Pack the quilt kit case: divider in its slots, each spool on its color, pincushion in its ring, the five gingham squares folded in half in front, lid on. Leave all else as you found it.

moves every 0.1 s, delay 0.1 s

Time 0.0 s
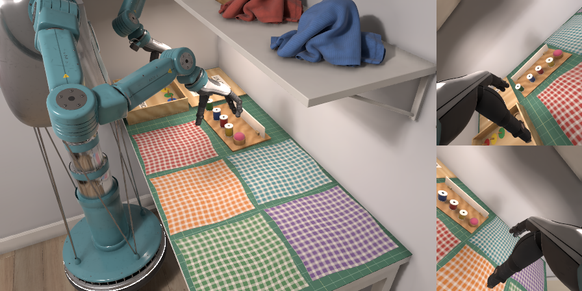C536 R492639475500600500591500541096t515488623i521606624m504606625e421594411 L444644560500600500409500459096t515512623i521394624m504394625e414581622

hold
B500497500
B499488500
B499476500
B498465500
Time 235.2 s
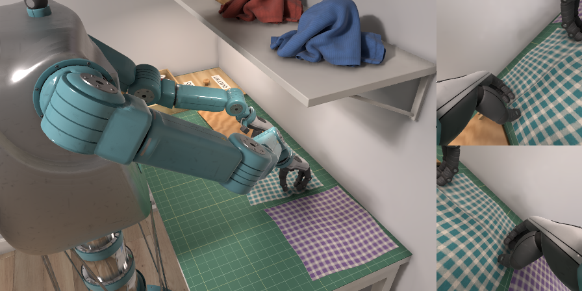C536 R547693458495600498593506536024t515526624i521565625m504565625e504612388 L529693506495600498407494464024t515474624i521435625m504434625e442619489

R506502502i500505502 L505502503
R506502502i500505502m500504501 L505503502i500494501
R505502502i500506501 L504503502
Ri500507501m500503501
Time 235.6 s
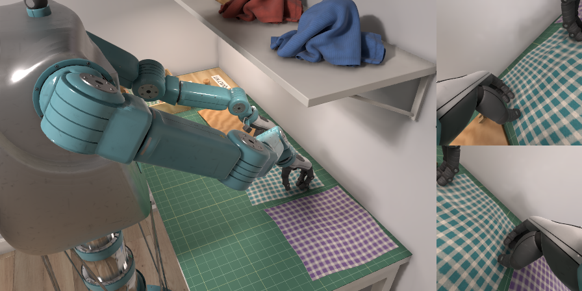C536 R549693458495600498593506536026t515526624i521565625m504567625e504611390 L531693507495600498407495464025t515474624i521434625m504433625e446615488

Lm500497501
Ri501506501 Li501495502
hold
Li501494502
hold
L499502500
R501501499 L499501500
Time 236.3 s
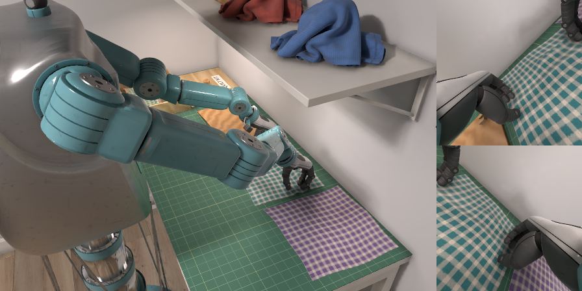C536 R549693459495600498593505536027t515526624i521568626m504568625e504611390 L531693507495600498407495464026t515474624i521434626m504432626e445615488

R501499499 L499499500
R501498499 L500498500i500495500m500501500
R500497500i500502500 L500498500e497501505
Ri500499500m500499500 Li499503499m500502499e498499504
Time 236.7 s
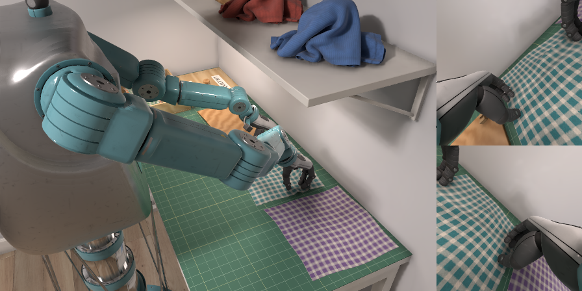C536 R549692458495600498593506536030t515526624i522572626m504569626e504611389 L531692507495600498407494464029t515474624i522428626m504431626e444616489

Ri499496499m500498499 L499499500i500504499
Li500504499
Ri500497499
Rt500497500i500502500m500503500 Lt500503500i500498500m500497500
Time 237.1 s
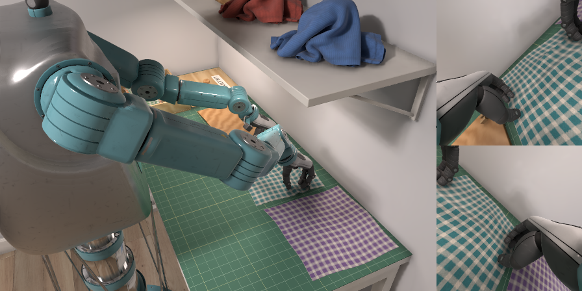C536 R549692458495600498593506536027t515526624i521568625m504568625e504611389 L531692507495600498407494464026t515474624i521432625m504433625e444617490

R497500499500500499500t500492500i500508500m500508500 L498500499500500499500t500509500i500492500m500491500
R494499497501500498500t500491500i500509500m500509500 L494500497501500498500t500509500i500491500m500491500
R492499496501500498500 L492499496501500498500m500493500
R492498496502500498500 L492499495501500498500
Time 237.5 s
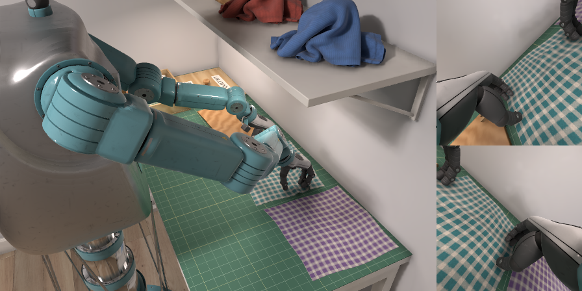C536 R547691458497600499593503536044t515518624i521576625m504576625e505612386 L529692506497600499407497464044t515482624i521423625m504424625e439621491

R492500496501500498500 L492500496501500498500
R492501496501500498500 L493501496501500497500
R494503498 L495503497
R497506498 L497505498
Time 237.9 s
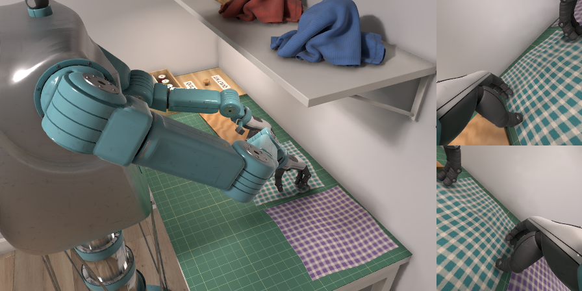C536 R544692456500600500593500536045t515517624i521577625m504577625e505613382 L526692504500600500407500464045t515483624i521423625m504422625e433625491

L499505499
hold
hold
hold
hold
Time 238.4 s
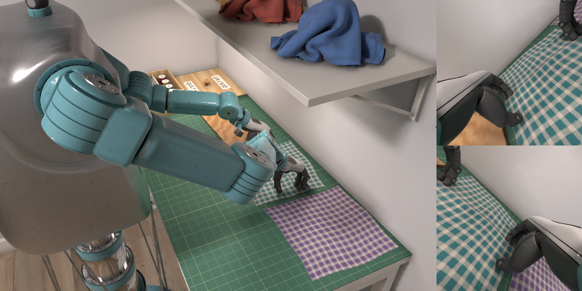C536 R544693456500600500593500536045t515517624i521577625m504577625e505614382 L526693504500600500407500464045t515483624i521423625m504422625e433625491

R500501500
R500502500 L500501500
L499502500
R499503500
L500502500
Lt500501500
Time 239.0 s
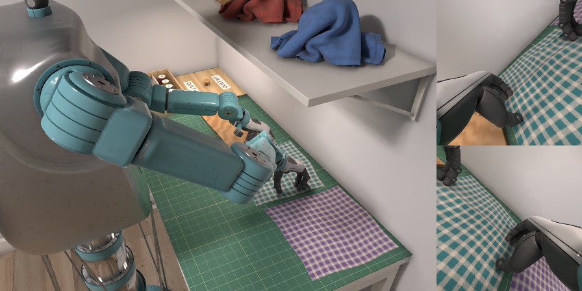C536 R544693456500600500593500536045t515517624i521577625m504577625e504614383 L526693504500600500407500464045t515483624i521422625m504422625e433625491

hold
hold
R499502500500500500500t500505500i500496500m500496500 L499502500t500495500i500505500m500504500
R498502499i500490500m500490500 L498502499i500510500m500510500
R497502498t500505500i500495500m500496500 L497502499i500505500
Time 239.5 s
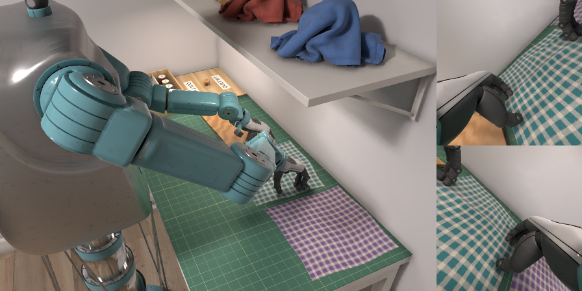C536 R544693456500600500593500536040t514518624i521573625m504574625e504614382 L526693504500600500407500464040t515482624i521426625m504426625e433626491

R497502498t501505500i500495500m500495500 L496502499t500496500i500505500m500504500
R498502498t501504500i500497500m500497500 L496502499t501496500i500504500m500502500
R498502498t500504500 L497502499t500496500
R497502498t500504500 L497502499t500496500
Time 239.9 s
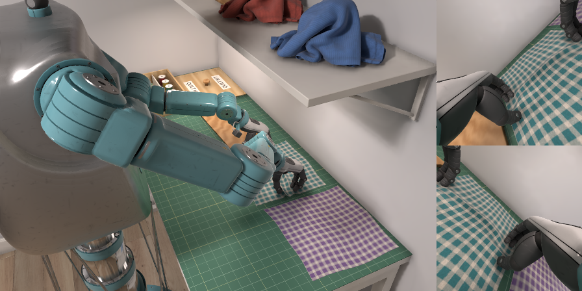C536 R543693456500600500593500536031t515523624i521569625m504568625e504614381 L525693504501600500407501464031t515477624i521430626m504432625e432627491

R497502499i500497500 L496502499i500503499m500501500
R498502499t501508498i500494498m500497499 Lt501492498i500507498m500503499
Rt501513497i500490498m500495499 L498503500t502488497i499510498m500505499
Rt501511497i500493498 L499502500
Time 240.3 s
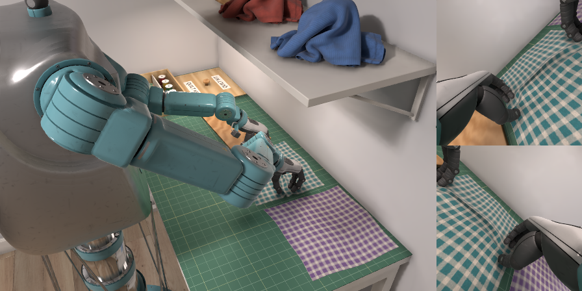C536 R542693455500600500593500536019t515530623i521563624m504566624e504614381 L524694503500600500407500464019t515470623i521437624m504435624e430627491

Rt500506499 Lt501494499
R499501500t500499500i500500501 Lt500500501i500501500
Rt500496501i500502501 Lt499503502i500499501m500501501
Rt500495502m500499501 Lt499504501
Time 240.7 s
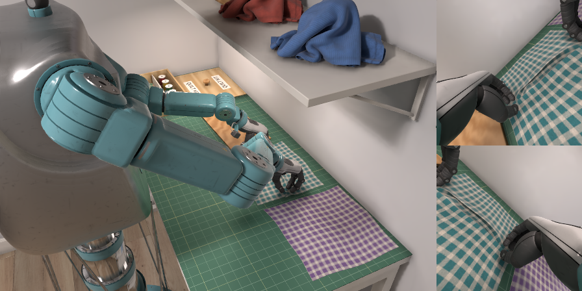C536 R542693455500600500593500536013t516534622i521560624m504563624e504615381 L524694503500600500407500464012t516465623i520440624m504437624e430627491

R500501500i500502501 Lt499503501
Rt500497501 Lm500501500
Lt500502501
hold
Li501499501
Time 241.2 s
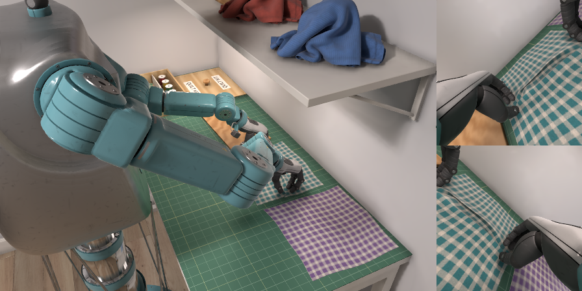C536 R542693455500600500593500536016t516531623i521561625m504563625e504614381 L524693503500600500407500464014t516468624i521440625m504438625e430627491

hold
R500500500 L500500500
R500498500 L500498500
R500496500 L500496500m500501500
R500495500t500499501 L500495500
L500497500
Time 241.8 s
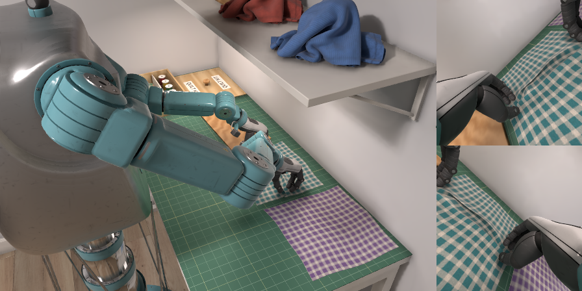C536 R541692455500600500593500536018t516530624i521562625m504563625e505614380 L523692503500600500407500464015t516469624i521439625m504439625e430628491

Lt500505500i500494500m500494501
Rt500497500i500506500m500505500
hold
Lm500498500
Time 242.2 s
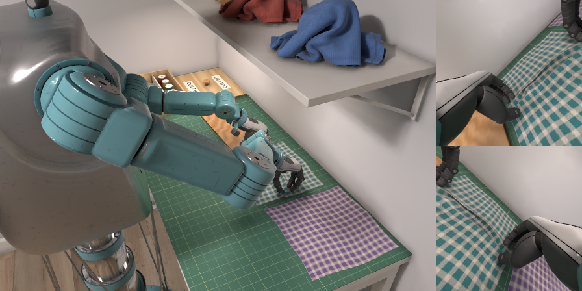C536 R541692455500600500593500536024t515527624i521566625m504566625e505614380 L523692503500600500407500464025t515473624i521434625m504433626e430628491

L500500500
Rt500498500i500502500m500502500 Lt500502500i500498500m500498500
R502500501t500493500i500507500m500507500 L502500500t500507500i500493500m500493500
R504499503 L504499500
R505499504 L505499500
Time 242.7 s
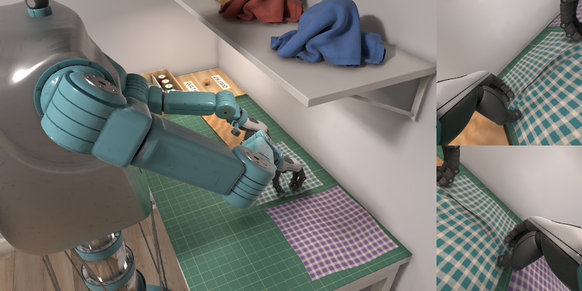C536 R542692456500600500593500536036t515522624i521573625m504573625e505614381 L524692503500600500407500464036t515479624i521428625m504427626e431627491

R505500504 L505500501
R503503502 L504503501
R501505501 L502505501
hold
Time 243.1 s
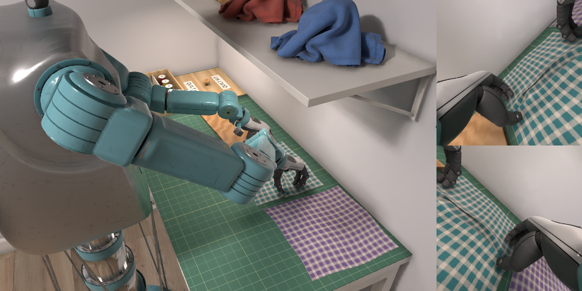C536 R544693457500600500593500536040t515520624i521574625m504574625e504614383 L526693503500600500407500464039t515480624i521426625m504426626e433626491

hold
R500500500
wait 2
L500501500
R500501500
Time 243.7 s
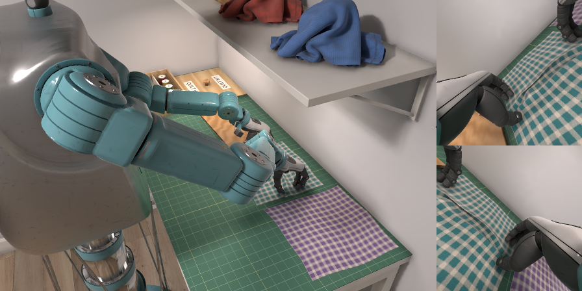C536 R544693457500600500593500536040t515520624i521574625m504574625e504614383 L526693504500600500407500464039t515480624i521426625m504426626e433626491

R500502500 L500501499
R500503500 L500502500
L500502500
hold
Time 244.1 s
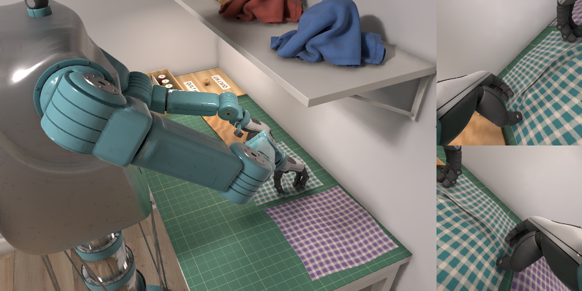C536 R544693457500600500593500536040t515519624i521574625m504574625e504614383 L526693503501600500407500464039t515481624i521426625m504426625e433626490

Li500499500
Lm500499500
Ri500500501m500500501
Rt500502500i500499500m500498500 Lt500498500i500502500m500502500
Rt500508500i500493500m500493500 Lt500492500i500508500m500508500
Rt500512500i500488500m500488500 Lt500488500i500512500m500512500
Rt500512500i500488500m500488500 Lt500489500i500512500m500512500
R500502499t501503500i500498500m500499500 Lt500498500i500503500m500501500
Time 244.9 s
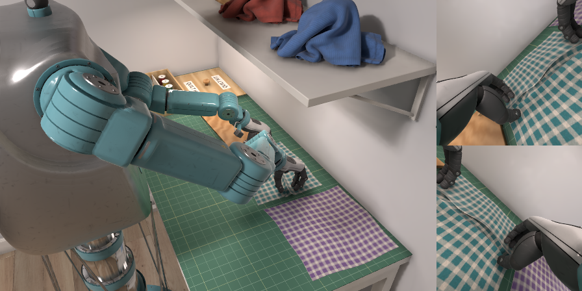C536 R544693457500600500593500536022t515527625i521565626m504564625e504614383 L526693503501600500407501464019t515471624i521435626m504437625e433626490

R500502499t501508498i500495498m500498499 L499503500t500493498i499506498m500502499
Rt501513496i500492497m500496498 Lt501489497i499509497m500504498
Rt501514496i499491497 L499502500t501488497
Ri499494499
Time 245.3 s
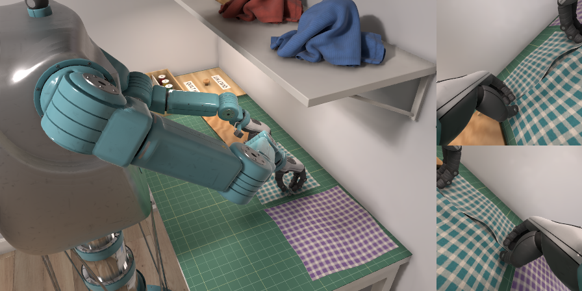C536 R544694457500600500593500536005t516539622i521557623m504560624e504614383 L526694503500600500407500464005t516462622i521443624m504440624e433626490

R500501500t500504499 L500501500i500504499m500502500
Rm500499500 Lt500496499m500502500
R500502500t500503499i500497499m500498500 L500502500t500496499
Rt501504499 Lm500503500
R500502500i500497499m500498500
Ri500496499 Lt500498500i500502500m500502500
L499502500t500499500i500501500
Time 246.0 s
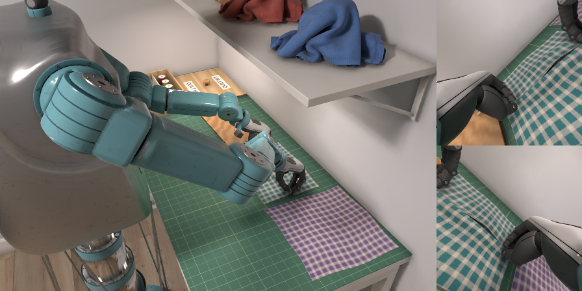C536 R544694457500600500593500536002t516540622i521556624m504558624e504614383 L526693503501600500407501464002t516460622i521445624m504442624e433626490

Rt500503500i500497500 Lt500501501i500500501m500501500
Rt500502500i500498500 Lt500502501i500499501
Rt500501500i500499500 Lt500503501
Rt500500501m500500501
Rt500498501i500501501
Rt500498501 Lt499503501i500498501
R500502500 Lm500500501
Rt500498501
Rt500498501
Rt500497501 Lm500501500
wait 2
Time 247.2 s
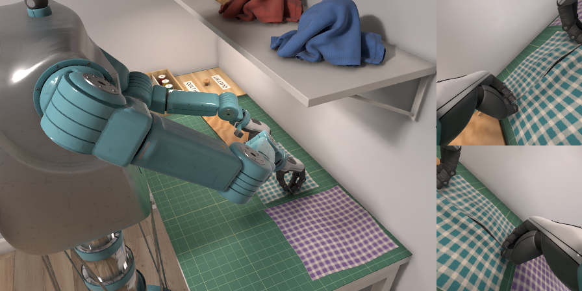C536 R544693457500600500593500536003t515539623i520555625m504557625e504614383 L526693503501600500407501464004t515463624i521444625m504443625e433626490

Rt500501500i500499500m500499500 Lt500498500i500501500m500502500
Rt500506498i500496499m500497499 Lt501493498i500504498m500503499
Rt501511496i500493497m500496498 Lt501488496i500508497m500505498
Rt501512496i500492497m500495499 Lt501487495i500508497m500505498
Rm500496499
hold
Rt501512496i500492497
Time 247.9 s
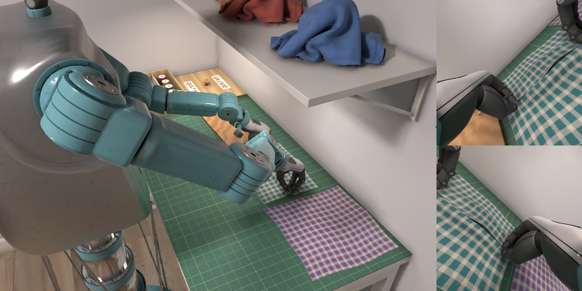C536 R544693457500600500593500536000t515540623i521554624m504554624e504614383 L526693503500600500407500464000t516460623i521446624m504446624e433626490

hold
hold
Ri499492497m501496498
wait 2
R499497499 L500497500
R499492499 L500492500
R499486500 L500486500
R499483500 L499482499t501489496
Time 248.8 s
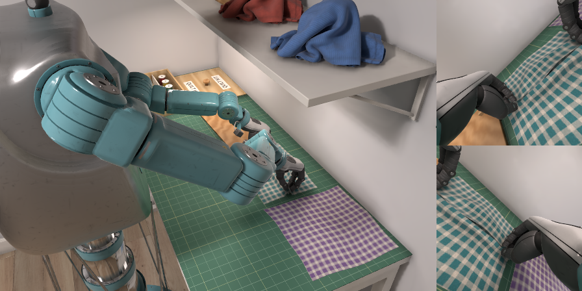C536 R544691457500600500593500536000t516541623i521555625m505554624e505613381 L526691503500600500407500464000t516460623i521446624m504447624e432626491

R499481499 L498481499501499500500i499508497
R500481499499500500500 L498481500
R500482500 L499482500
R499484500i499491497 L499484500
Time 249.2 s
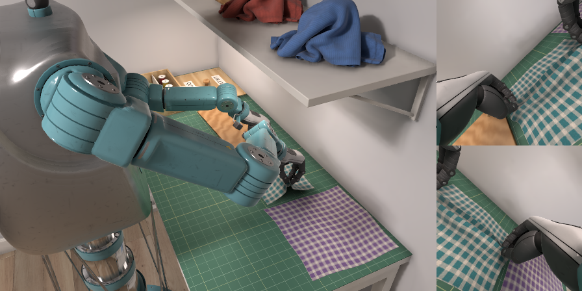C536 R543683456500600500593500536000t516541623i521555625m505554624e508611379 L525683503500600501407501463000t516459623i521446624m504447624e430627492

R499491499 L500490499m501502499
L500496499
R500500500500499500500
R500500501t501512496
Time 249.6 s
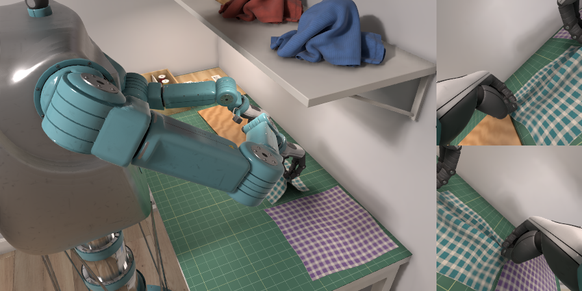C536 R543680456500600500593500536000t515541623i521554625m505554624e509610378 L525680503500600501407501463000t515459623i521446624m505447624e429627493

hold
hold
hold
hold
Rt501512495
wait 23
R496493499 L496493500
R491486498 L492486499e491501509
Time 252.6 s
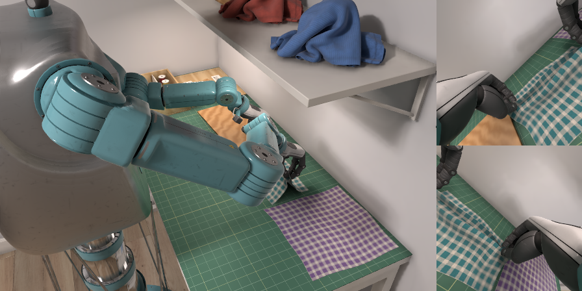C536 R543680456500600500593500537000t515541623i521554625m505554624e509610377 L525680503500600501407500463000t515459623i521446625m505447623e429628493

R488479497e507492492 L488480498e488500516
R486477497e508491492 L487478497e488499518
R485476497 L486477496499500501500e488500515
R484475497 L485476497
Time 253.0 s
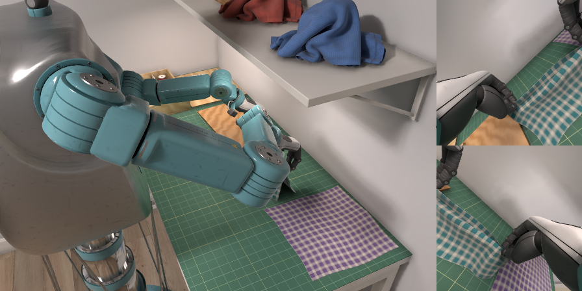C536 R537671455500600500593500537000t515541623i521554625m505554624e512607374 L520671502501600501407501463000t515459623i521446625m505447623e424628500

R481476499 L484478499
R479479500 L483480502
R476483503501503501500 L481483505501503501500
R474486505503506501500 L480485507502506501500
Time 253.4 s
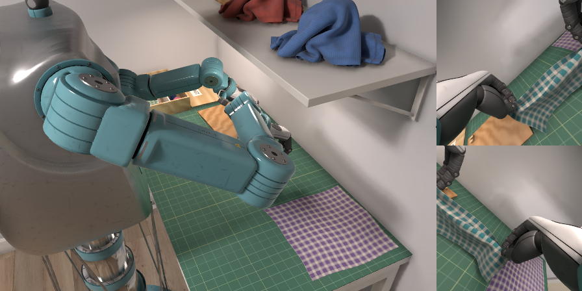C536 R529661455500600500593500536000t515541623i521554625m505554624e512606373 L513662502500600500407500464000t515459623i521446625m505447623e418628504

R473491507503507501500 L479489510502507501500
R472493509503507501500 L479492511502507501500
R472494510502507501500e492505517 L480494511503507501500
R471495509502507501500e491504518 L480494511503507501500
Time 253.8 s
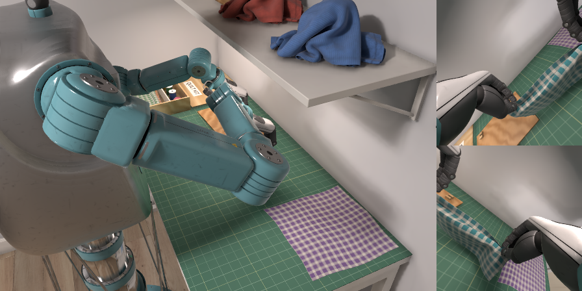C536 R518657459499600505596499527000t515541623i521554625m505554624e509609379 L504658507499600504404500473000t515459623i521446625m505447623e410627510

R471494509503508501500 L480493512503508502500
R472493509503508501500 L479492513503508502500
R473491509502506501500 L479490512502506501500
R474489510501503501500 L479488511501503500500
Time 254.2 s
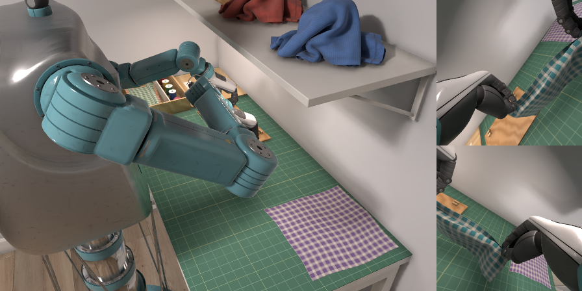C536 R506655464499600509599500516000t515541623i521554625m505554624e505611387 L496654512498600509401500484000t515459623i521446625m505447623e402625517

R474487509 L480486511
R476485508m500496499 L482485510
R478484508 L483484509
R481485507 L484485508
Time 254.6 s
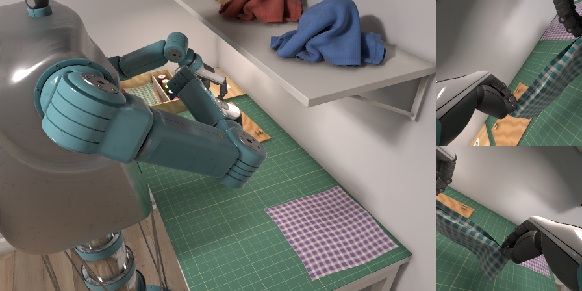C536 R496649468498599510599500514000t515541623i521554625m505554624e501611394 L488648517499600510401500486000t515459623i521446625m505447623e395622521

R484488506 L487487507
R488490504 L491491505
R494494502m500496498e499496507 L495495502
R498498501
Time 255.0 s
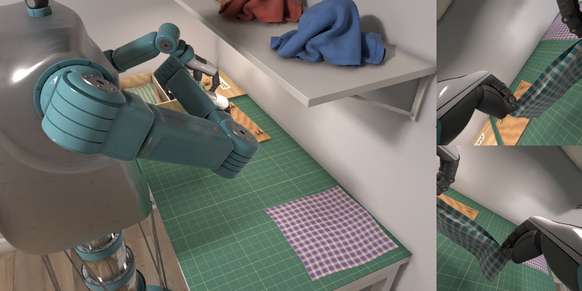C536 R490644470498600510599500514000t515541623i521554625m505554625e499610399 L483644520499600509401500486000t515459623i521446625m505447623e392620524

hold
hold
hold
hold
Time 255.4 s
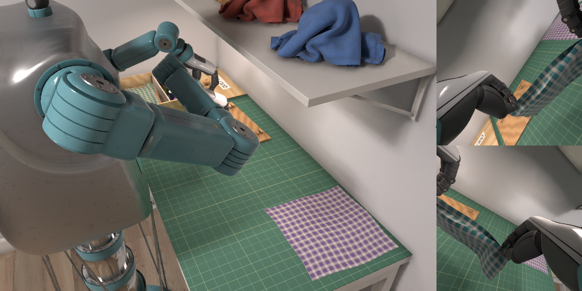C536 R490644470498600510599500514000t515541623i521554625m505554624e499610399 L483643520499600509401500486000t515459623i521446625m505447623e392620524

hold
hold
hold
hold
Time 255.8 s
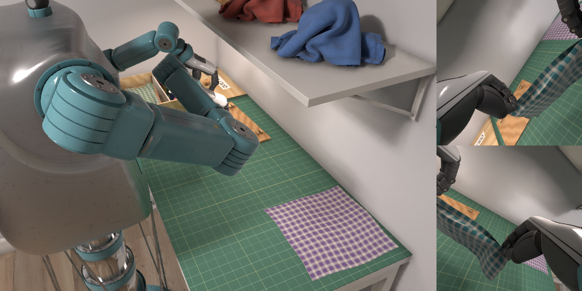C536 R490644470498600510599500514000t515541623i521554625m504554624e499610399 L483643520499600509401500486000t515459623i521446625m505447623e392620524

hold
hold
hold
hold
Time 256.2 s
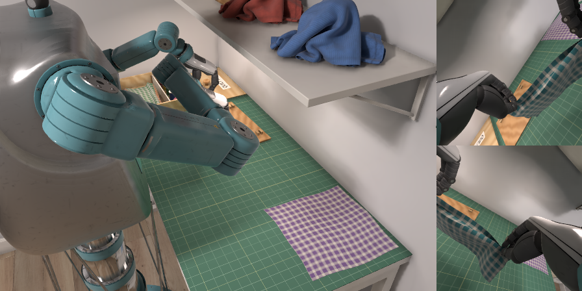C536 R490644470498600510599500514000t515541623i521554625m505554624e499610399 L483643520499600509401500486000t515459623i521446625m505447623e392620524

hold
hold
hold
Le502505495
Le505514485
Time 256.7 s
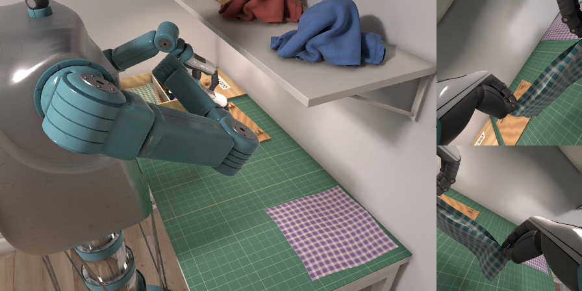C536 R490644470498600510599500514000t515541623i521554625m505554624e499610399 L483643520499600510401500486000t515459623i521446625m505447623e392620523

L500500500e509520478
Le511521474
Le512519474
Le508512482
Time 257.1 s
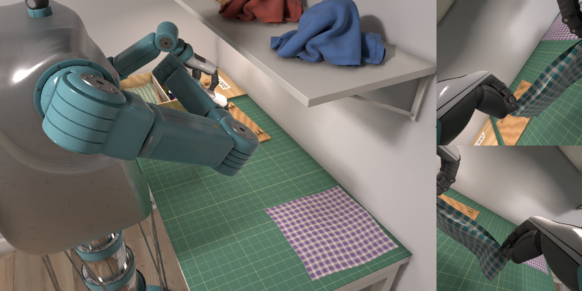C536 R490644470498600510599500514000t515541623i521554625m505554624e499610399 L483643520499600509401500486000t515459623i521446625m505447623e396629513

hold
hold
hold
B500501500
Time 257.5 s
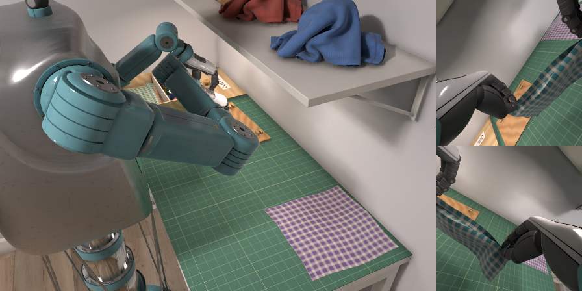C536 R489644470498600510599500514000t515541623i521554625m505554624e499610399 L483643520499600509401500486000t515459623i521446625m505447623e397630511

L500500500 B500506502
B499515506
B499526510
B498535514
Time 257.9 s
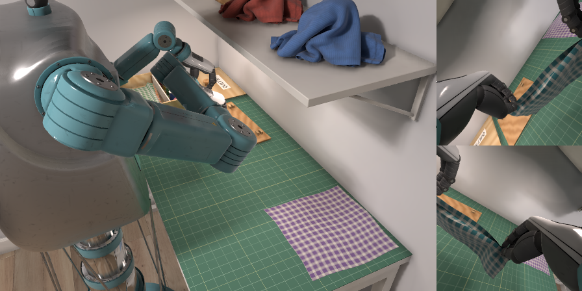C536 R486644476498599510599500516000t515541623i521554625m504554624e496610406 L478643526498600510401500484000t515459623i521446625m505447623e392630516

B498543517
B498551519
B497557521
B496561523
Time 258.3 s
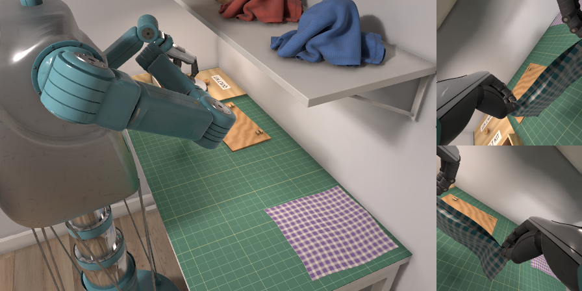C536 R470644499497600510598501522000t515541623i521554625m504554624e485610429 L460643548498600509402500478000t515459623i521446625m505447623e374630533

B496564525
B496567526
B496567526
B496566526
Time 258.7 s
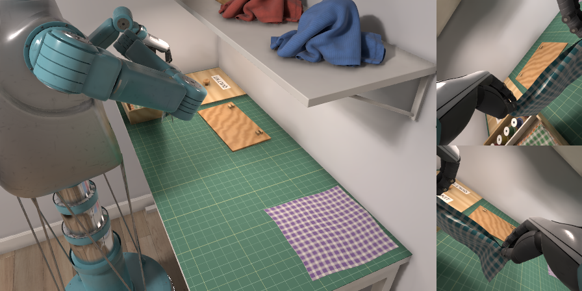C536 R447644528497600509596500529000t515541623i521554625m504553624e468610459 L433643576497600509404500471000t515459623i521446625m505447623e349630554

B497564525
B497561523
B497556521
B497549519
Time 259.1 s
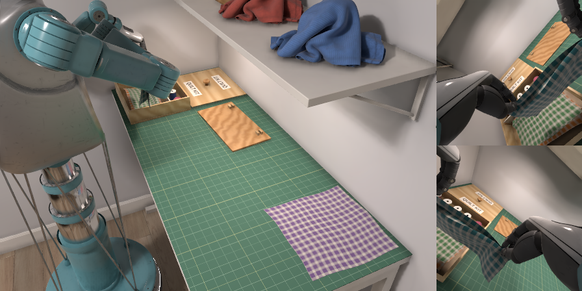C536 R424644554496600509593500536000t515541623i521554625m504553624e449610486 L406643600497600509407500464000t515459623i521446625m505447623e324630572

B498542516
B498534513
B499525510
B500515506
